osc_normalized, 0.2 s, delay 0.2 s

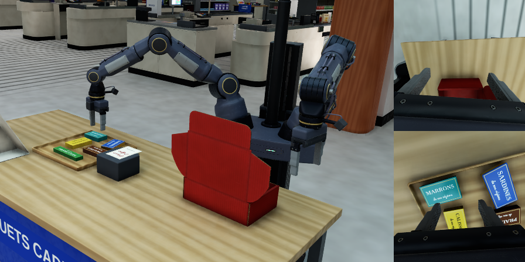R 312 -687 82, 0 1 -100, 37 93 1, 72. L 606 266 216, 0 3 -100, 93 -36 -1, 110. Base. Camera 1802 439 702, -87 -38 -32, -42 91 5

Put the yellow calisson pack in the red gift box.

[0.000, -0.002, -0.001, 0.000, 0.000, 0.000, -0.30, 0.000, -0.002, 0.001, 0.000, 0.000, 0.000, -1.00, -0.006, -0.196, 0.063]
